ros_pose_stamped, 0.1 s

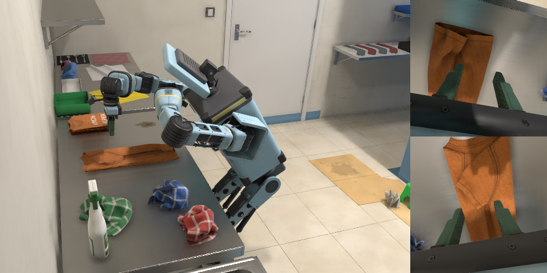R 589 -3 1053, 8 8 -99, 2 -100 -8, 50. L 341 43 1031, 1 0 -100, 0 100 0, 50. Base. Camera 715 1669 1887, -29 -84 -46, -95 31 3
right_pose: {position: {x: 0.5888, y: -0.0029, z: 1.0533}, orientation: {x: -0.998, y: -0.008, z: -0.041, w: 0.039}}
right_gripper: {position: 0.0499}
left_pose: {position: {x: 0.3411, y: 0.0434, z: 1.0306}, orientation: {x: 0.002, y: 1.000, z: 0.002, w: 0.006}}
left_gripper: {position: 0.0504}
base: {forward: 0.0000, left: 0.0000, turn_left: 0.000}

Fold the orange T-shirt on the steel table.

right_pose: {position: {x: 0.5876, y: -0.0048, z: 1.0533}, orientation: {x: -0.998, y: -0.013, z: -0.043, w: 0.036}}
right_gripper: {position: 0.0399}
left_pose: {position: {x: 0.3419, y: 0.0440, z: 1.0306}, orientation: {x: -0.002, y: 1.000, z: 0.002, w: 0.005}}
left_gripper: {position: 0.0404}
base: {forward: 0.0001, left: -0.0001, turn_left: 0.000}
